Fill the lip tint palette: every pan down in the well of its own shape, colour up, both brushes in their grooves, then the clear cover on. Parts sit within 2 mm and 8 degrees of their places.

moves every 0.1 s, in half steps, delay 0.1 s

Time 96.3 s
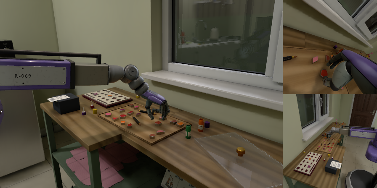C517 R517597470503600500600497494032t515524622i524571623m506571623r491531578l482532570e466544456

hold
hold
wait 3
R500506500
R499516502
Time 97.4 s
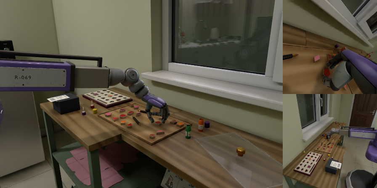C517 R517601471503600500600497494032t515524622i524571623m506571623r491531578l482532570e466548457

R499504497t500505500i500496500m500494500
Rt500504500i500496500m500494500
Rt500499500i500496500m500499500
Rt500503499i499499500m500498499
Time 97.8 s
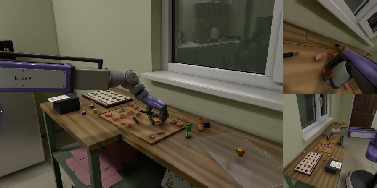C517 R517603471503600500600497494022t515528622i524567623m506565624r491531578l482532570e466549457

Ri499501500r500500498l501500499
Rr500499497l501500498
Rr500499497
Ri500499499r500499497
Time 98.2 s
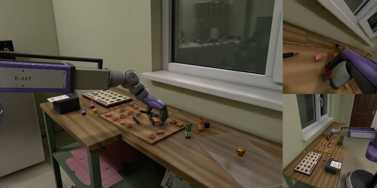C517 R517603471503600500600497494023t515528622i523567623m507565623r492531576l482532568e466549457

hold
R499492497
R499482497
R495470506500502500500
R486460518500504500500
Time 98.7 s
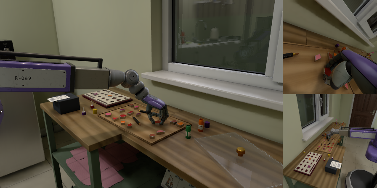C517 R517602471503600500600497494023t515528622i524567622m507565623r492530575l482532568e466548457

R473458538500506500500
R459464560500510500500
R448474581500512500500
R441480591500514500500
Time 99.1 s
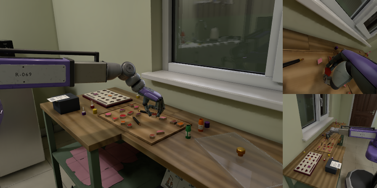C517 R512594478503600500599497490023t515528622i524567622m507565623r492530575l482532568e462542463

R437482594500514500500
R436486595500514500500
R436490595500514500500
R435492597500514500500
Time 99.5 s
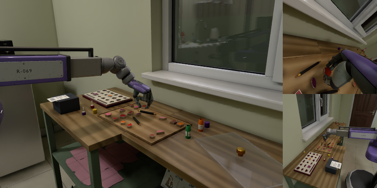C517 R500591496504600499598496480023t515528622i524567622m507565623r492530575l482532568e452540481

R436494595502514501500
R436494595502514501500
R436496595501514503500
R435498597499514502500
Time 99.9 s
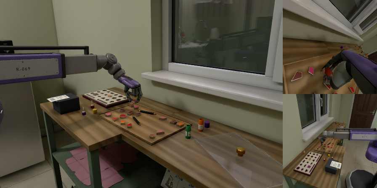C517 R488590515504600499595496470023t515528622i524567622m507565623r492530575l482532568e443539500

R437500598500514500500
R438500596500514500500
R435502597502514501500
R436504595502516501500
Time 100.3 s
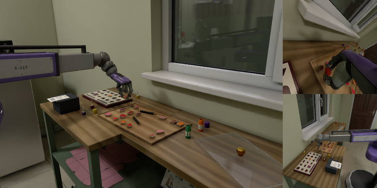C517 R475591534504600498592496461023t515528622i524567622m507565623r492530575l482532568e434539521

R437506594502514501500
R442510589501514503500
R447514580501512503500
R456516567500510500500
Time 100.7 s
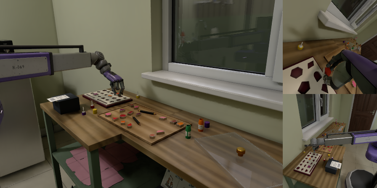C517 R463592553503600498588496452023t515528622i524567622m507565623r492530575l482532568e425541541

R469518547500506500500
R483522525
R493518510502502501500
R496510503
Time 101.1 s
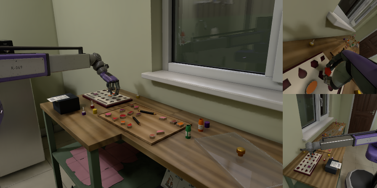C517 R457596563503600498585496448023t515528622i524567622m507565623r492530575l482532568e421544552

hold
hold
hold
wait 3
R501500498498504504500
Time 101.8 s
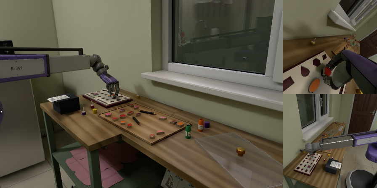C517 R456598564503600498585497447023t515528622i524567622m507565623r492530575l482532568e420546552

R501504498497508505500t499502499l501500500
R500508500t500501500m500499500r500500499l501500500
R500508500t500499500i500501500m500501500r500500501l500500501
R501506498r500500501l500500501
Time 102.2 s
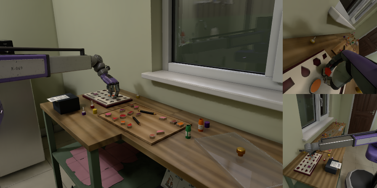C517 R456599564500600497583498444023t515528622i524567622m507565623r492530575l482532567e422546554

R499504497t500499500i500502500m500501500r500500499
R499502497t500499500m500502500r500500499
Rt500498500i500502500
Rm500503500
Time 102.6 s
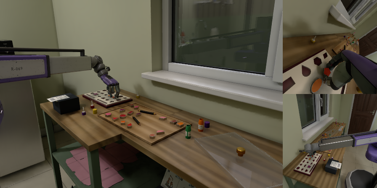C517 R456600564500600497583498444026t515527622i524569622m507567623r492530576l482532568e422547554

Rt500497500i500500501
Ri500498500m500501500
Ri500497500
Rt501498500
hold
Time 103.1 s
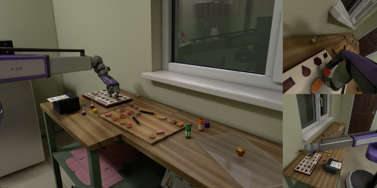C517 R456600564500600497583498444029t515525622i524567623m507569623r492530576l482532568e422547554

hold
R500484496
R502470492t500501500m500498499r500501502l500501503
R511460474i500501500
R521462452500498500500t500503500m500497499r499500500l500500501
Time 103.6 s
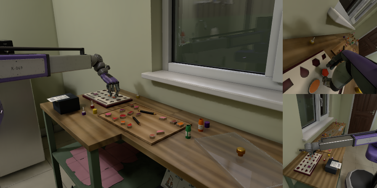C517 R457597563500600497583498444029t516524622i524567623m507568623r492531577l482532569e422545554

R533470429500496500500t499501500m500499500r499500500l500500501
R538476414501494498500t500501500i500501500
R544482403501494498500t500502500r500500499l501500500
R545486397501496498500t500501500m500501500r501500500l501500501
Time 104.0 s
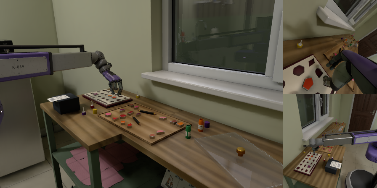C517 R463592549501600497585498447027t515526622i524568623m507567623r491531578l481532570e426540542

R546490395499496497500t500502500m500499500r500500499l501500500
R545494397499494497500r500500498l501500499
R548498396499494497500r500499497l501500498
R547502398501496498500i500501500m500501500r500500501l500501501
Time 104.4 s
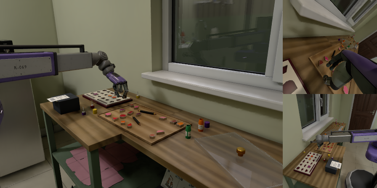C517 R472590530502600498587497450025t515528622i524568623m507566623r491531577l482532569e432539522

R545508402501496498500i500499500r500500501
R540512406501496498500
R536516419499496497500
R527518435499496497500
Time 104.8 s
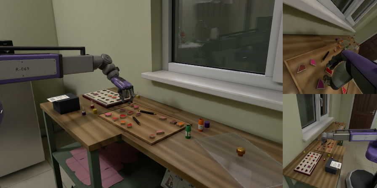C517 R481592511503600499588497453025t515528622i524568623m507567623r491531578l482533570e438540503

R519522456
R509522473
R504516488
hold
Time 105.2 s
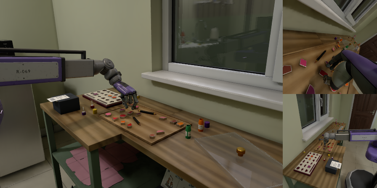C517 R484597503504600498589496454025t515528622i524568623m507567623r491531578l482533570e440544495

hold
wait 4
R502508501
R501516503
R501522503
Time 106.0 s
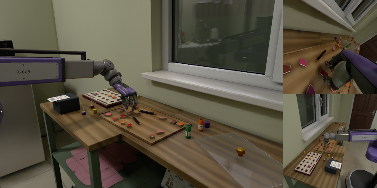C517 R485598503504600498589496454025t515528622i524568623m507567623r491531578l482533570e440545495

R500520500t500501500m500499500
R501516498t500505500i500497500m500495500
R499510497
R499504497t500504500i500497500m500495500
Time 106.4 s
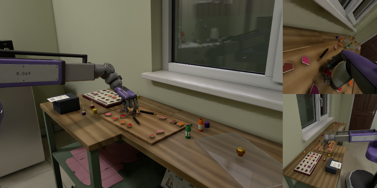C517 R485602504504600498589496454022t515529622i524567623m507566623r491531578l482533570e441549495

Rt500504500i500497500m500495500
Rt499499500i500497500m499500500
Ri500496500m500501500
Rt500503499i500501500m500497499r500500499l501500500
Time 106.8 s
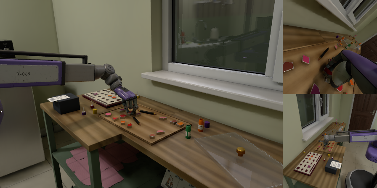C517 R485603504504600498589496454016t515532622i524564623m507562623r491531578l482533570e441549495

Rr500500498l501499499
Rr500499497l501499498
Ri500500499r500499497
Rr500499497
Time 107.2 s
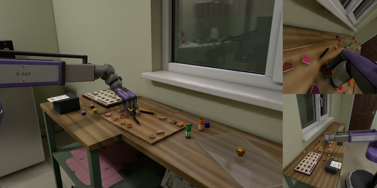C517 R485603504504600498589496454016t515532622i524564623m507562623r491531577l482532569e441550495

R499492497l501500499
R499482497
R497470505500498500500
R492460519500492500500
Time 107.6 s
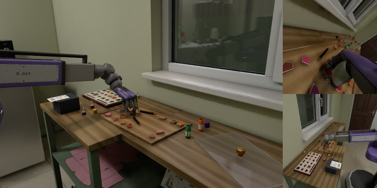C517 R485602504504600498589496454016t516532622i524564622m507562623r492530575l482531567e441548495

R484458539500484500500
R475462561502474501500
R466472582502468501500
R462478593500462500500
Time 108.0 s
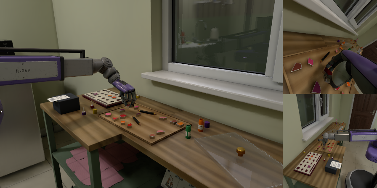C517 R482594511504600498593496463016t516532622i524564622m507562623r492530575l482531567e438542499

R460482598500460500500
R460486598502460501500
R459490600502460501500
R460492598502460501500
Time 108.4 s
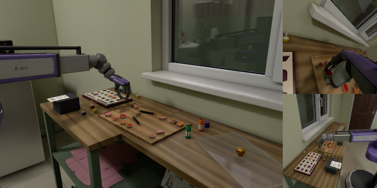C517 R474591530504600499599496488016t516532622i524564622m507562623r492530575l482531567e431540509

R460494598503460499500
R459496600503460499500
R459498600502460501500
R460500598502460501500
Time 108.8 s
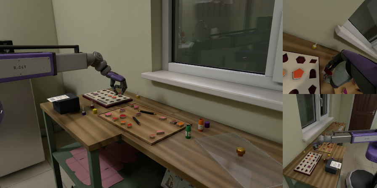C517 R466590550504600500599496514016t516532622i524564622m507561623r492530575l482531567e426539520

R460502598502458501500
R459504600502458501500
R462506598502460501500
R461508595502462501500
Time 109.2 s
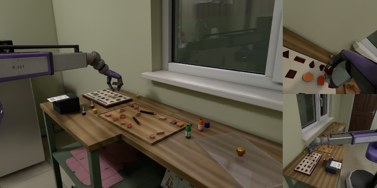C517 R458591569504600500591496540016t516532622i524564622m507561623r492530575l482531567e422540531

R468512583503466499500
R472518571503472499500
R480522551502480501500
R488524527502488501500
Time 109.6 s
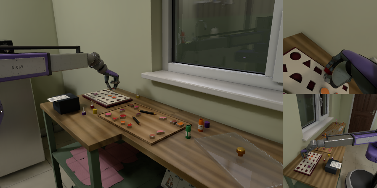C517 R452594587504600501580496560016t516532622i524564622m507561623r492530575l482531567e420542543

R495518509502494501500
hold
R501500498
R499498497502500501500
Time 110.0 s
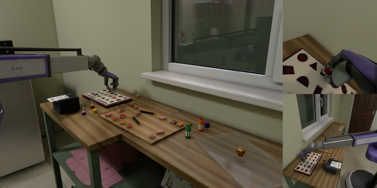C517 R450597591503600502576496565016t516532622i524564622m507561623r492530575l482531567e420545545

hold
hold
hold
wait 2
R501502498496490498500
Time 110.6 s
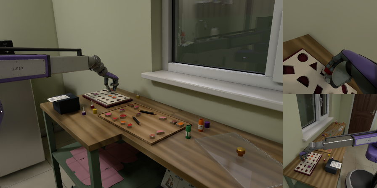C517 R450598590503600503576496565016t516532622i524564622m507561623r492530575l482531567e420546545

R501506498495482497500t500502499m500498499
R501508498496484498500t500501500m500499500
R499506497t500499500m500501500r500500499l500500501
R499506497i500501500r500500499l500500501
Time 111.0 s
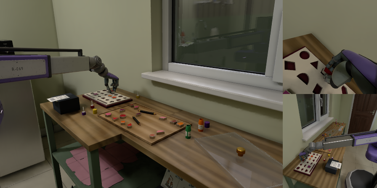C517 R450599590504600500571497571016t516532622i524564622m507562623r492530575l482531567e422546544

R499506497t500499500i500502500m500501500r500500501l501500500
Rt500499500m500501500r500500501l501500500
Rr500500499
Rt500498500i500499500m500501500r500500499
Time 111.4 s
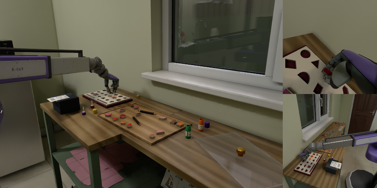C517 R450600590504600501570497571019t516531622i524566622m507563623r492530576l482531567e422548544

hold
Ri500498500
Ri500497500
Rt500498501i500497500
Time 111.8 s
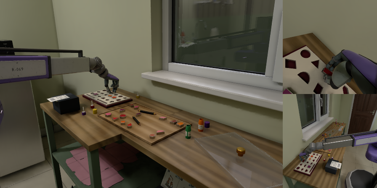C517 R450600590504600501570497571019t516530622i524564622m507564623r492530575l482531567e422548544

Rt500497501
hold
hold
hold
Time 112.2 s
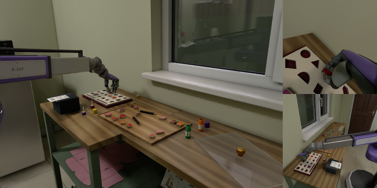C517 R450600590504600501570497571018t516530622i524562622m507564623r492530575l482531567e422548544

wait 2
Rt500497501
hold
Rt500496501
R501490498499500502500
R501482498500500504500
R501474498500500504500t500499500
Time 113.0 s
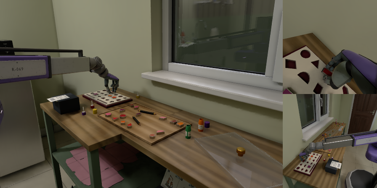C517 R450600590503600500570498571021t515527623i524562622m507564623r492530575l482531567e422547544

R499472497500500504500t500504499i500503501m500497499r500501503l500501504
Rt500508499i500500501m500494499
R497490496i500498500
Rt500506500i500495499m500495500l500501501
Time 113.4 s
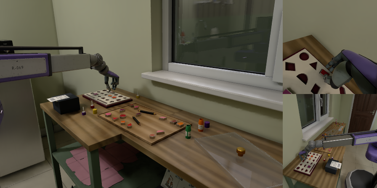C517 R450596590500600500570500571015t515532622i524563623m507560623r492531578l482532570e423543544

R496496495t500504500m500496500
Rt499504500m500496500
Rt499504500m500495500
Rt500504500
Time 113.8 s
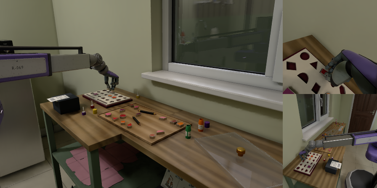C517 R450596590500600500570500571004t515537622i524559622m507555623r492531579l482532570e423543544

Rt500505500
Rt500505500
Rt500501500i500505501
R499502497t500502499i500503501m499498500r500499498l501500499
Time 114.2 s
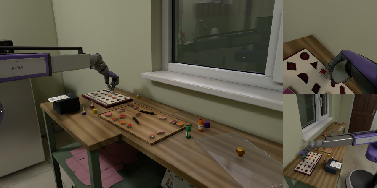C517 R450596590500600500570500571000t515542622i524559622m507552623r492531579l482532570e423543544

R499508497r500499497l501500498
R499510497r500499497
R500508500m500498499r500500497l500500498
R500504500t500502499i500499500
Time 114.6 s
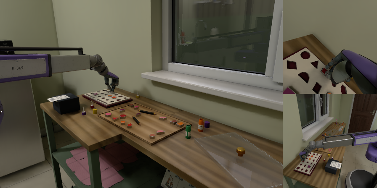C517 R450597590500600500570500571000t515542622i524562623m506551623r492531576l482532568e423544544

hold
R498498499500502500500l501500500
R497498501
R497500501500502500500
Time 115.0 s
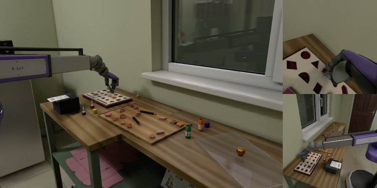C517 R449598590500600500571500571000t515542622i524561623m506551623r492531575l482532567e423545544

R498498499500502500500
R498492499r500499499
R498482499m500499499
R501476498t500498500i500502500m500503500r499500500l500500501
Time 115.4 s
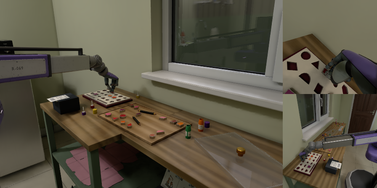C517 R449598590500600500572500570000t515542622i524561623m506551623r492531575l482532567e422545545

R501474498t500490500i500506500m500512500r499501502l500500502
R501480498t500484500i500508500m500514500r499501503l500501504
R499486497t500486500i500507500m500515500l500501502
Rr500500501l500501502
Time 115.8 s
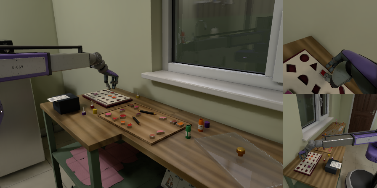C517 R449594591500600500572500570019t515531622i524567623m506563623r491531577l482532569e422542545

hold
hold
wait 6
R506490489t500501500m500499500
R512484477500502500500t500503500i500499500m500498500r500500498l501499499
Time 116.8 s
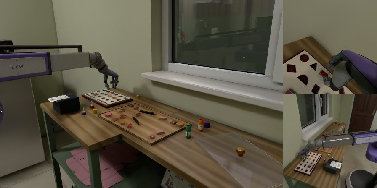C517 R449593590500600500572500570029t515526622i524570623m506570623r491531578l481533570e422541545

R524482458502504501500t500501500r500500499l501500501
R532486444502504501500t500502500l501500500
R542490429501506498500t500500501i500499500l500500501
R547492419501506498500
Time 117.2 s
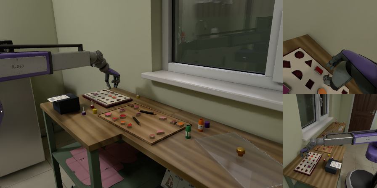C517 R453591584500600500573500569026t515527622i524569623m506568623r491531578l482532570e425539539

R552494410501506498500t500499500
R556496407501506498500
R557498404501508498500
R556500405501508498500
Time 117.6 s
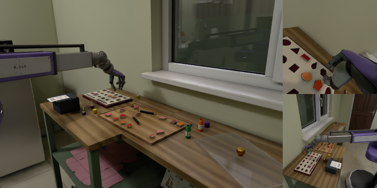C517 R463590568501600501576498566026t515527622i524568623m506568623r491531578l481532570e432538524

R557502404500508500500
R556504405500508500500
R555508409501508498500
R549512415
